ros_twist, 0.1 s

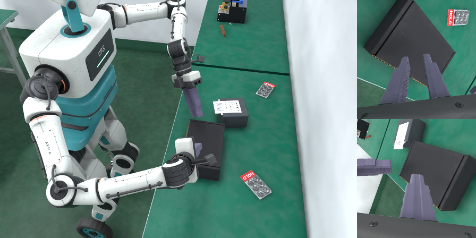R 532 -166 193, 8 83 -55, 28 -55 -79, 0. L 491 23 159, 40 -39 -83, 68 -48 55, 26. Base. Camera 628 -815 1004, -17 67 -72, 97 24 0

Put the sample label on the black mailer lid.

right_twist: {linear: {x: 0.076, y: 0.077, z: 0.051}, angular: {x: -1.18, y: 0.06, z: -0.33}}
right_gripper: {position: 0.000}
left_twist: {linear: {x: -0.005, y: 0.112, z: 0.003}, angular: {x: -0.32, y: -0.82, z: -0.24}}
left_gripper: {position: 0.026}
cmd_vel: {linear: {x: 0.000, y: 0.000}, angular: {z: 0.00}}
